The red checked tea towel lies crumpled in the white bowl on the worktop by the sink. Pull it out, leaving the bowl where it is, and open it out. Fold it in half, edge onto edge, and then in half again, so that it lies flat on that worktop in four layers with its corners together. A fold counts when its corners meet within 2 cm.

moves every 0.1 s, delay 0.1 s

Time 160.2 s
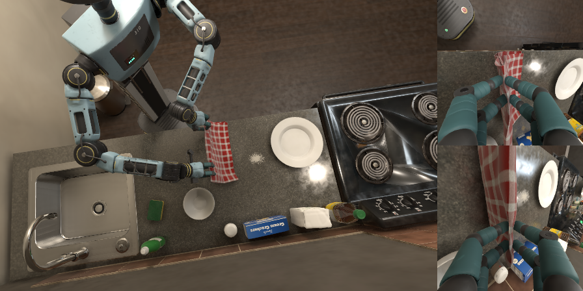C578 R488770280566574509574433512001t519493629i519511630m481510631r481493631e377721291 L481770334537593505592463515000t518499628i519482629m481490631r481505631e485701401

hold
hold
R495504501500500499500 L495504501
R489509501 L489510501500500501500
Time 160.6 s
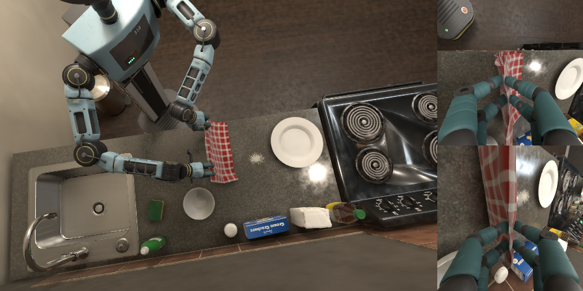C578 R488770280566574509574433512001t519493629i519511630m481510631r481493631e377721291 L480770333537593505592463515000t518499628i519482629m481490631r481505631e485701401

R480517500500500498500 L480518500500501502500
R473523499 L474523499500501503500
R471527499501500498500 L471526499500501503500
R471527499 L471528499500500503500
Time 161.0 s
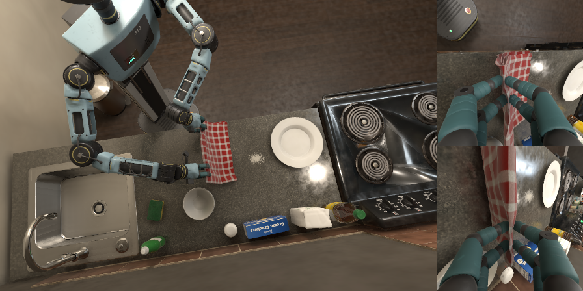C578 R482776279567573509572432512001t519493629i519511630m481510631r481493631e372722291 L474776333535594505592465514000t518499628i519482629m481490631r481505631e483703399

R473527499 L474527499500500503500
R475527499500499499500 L475527499499500503500
R477526499 L477526499499500503500
R477526499500500499500 L477526500
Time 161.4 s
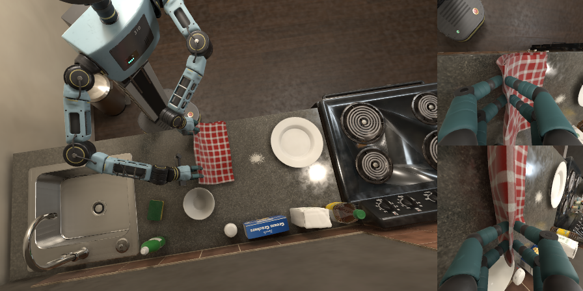C578 R473785278568572510571431511001t519493629i519511630m481510631r481493631e365724292 L465785332532595505594468515000t518499628i519482629m481490631r481505631e478709396

R479524499500500499500 L479524500499500502500
R480523499 L481523500
R484520499500500499500 L484520500
R486519500500500499500 L487519500500500501500
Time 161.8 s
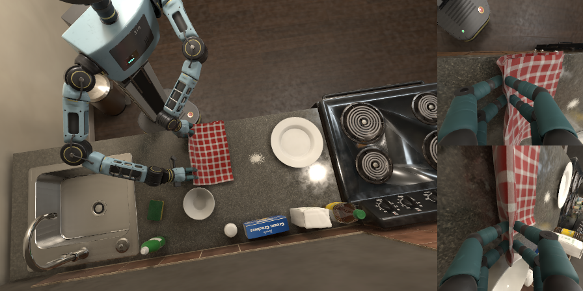C578 R466794277569572511571430512001t519493629i519511630m481510631r481493631e360726293 L458794331530595504594470515000t518499628i519482629m481490631r481505631e473714394

R488518500 L488518500
R489516500500500499500e498504502 L489517500
R491513500 L490514501
R493510500 L493510501
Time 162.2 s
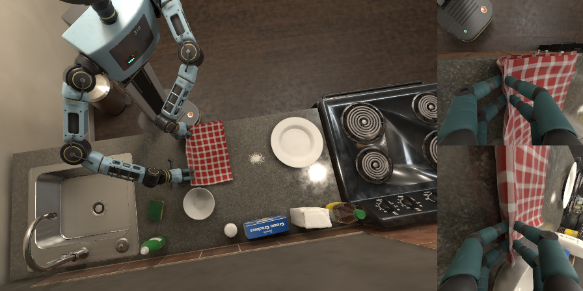C578 R462800277570571511570429511001t519493629i519511630m481510631r481493631e359728295 L454800330529596504594471515000t518499628i519482629m481490631r481505631e469718393

R495506501 L495506501
R498503502
hold
hold
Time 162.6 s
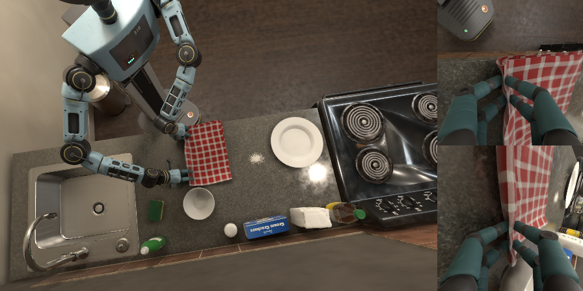C578 R461802277570571511570429511001t519493629i519511630m481510631r481493631e358728295 L453802330529596504594471515000t518499628i519482629m481490631r481505631e466720392

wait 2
R498498501
R497499501
R495499500 L501500502
R493499500 L501500501
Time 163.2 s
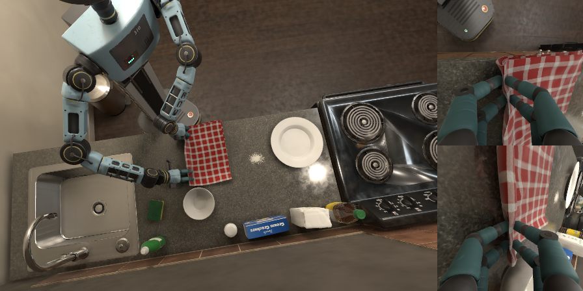C578 R460802277570571511570429511001t519493629i519511630m481510631r481493631e358728295 L453802330529596504594471515000t518499628i519482629m481490631r481505631e466720392

R493499500
R494499500t500519489i500468479m500465476r500532477 L500500501499500500500i500528486m500535477r500468477
Rt500512494i500477487m500474485r500523486 Lt500493494i500521491m500525485r500478485
Rt500496500i500496497m500495496r500502497 Lt500510501i500507499m500505496r500500497
